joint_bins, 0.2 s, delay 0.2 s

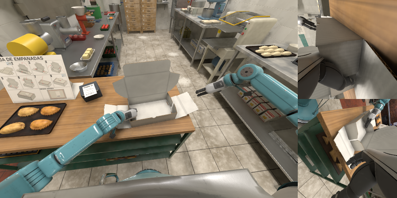R joints 42 61 -33 86 88 -67 -94, 520 -405 113, 49 -20 -85, 0 97 -23, 85, tips 15 -3 124, 21 97 125, 4 96 125. L joints 24 30 -52 109 8 -45 -34, 485 84 22, 74 18 -65, -19 98 5, 0, tips 13 -40 124, 20 -51 124, 7 -52 125. Torso joints 386. Base. Camera 120 -8 558, 65 -6 -76, -9 -100 0

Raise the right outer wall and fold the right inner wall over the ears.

129 127 128 126 128 128 127 225 128 128 128 128 128 128 128 128 128 128 128 128 128 128 128 128 0 129 128 128 128 128 128 128 128 128 128 128 128 128
